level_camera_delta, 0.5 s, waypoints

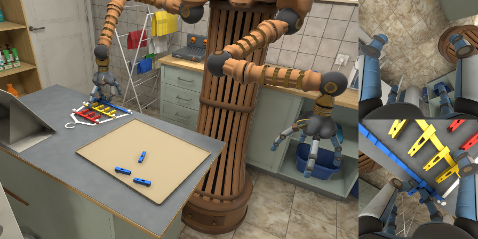R -401 674 1355, 0 100 -1, -84 0 54, 15, tips 0 -16 178, 120 0 175, 0 18 178, -115 0 177. L 501 554 737, 0 100 0, -95 0 32, 195, tips 0 110 179, 110 0 179, 0 -110 179, -110 0 179. Base. Camera 704, 3 50 86, 100 -6 0

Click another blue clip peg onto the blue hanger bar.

R525467448500483500505t500496500i524500484m500501500r474500484 L500500500500500500500 B500500500
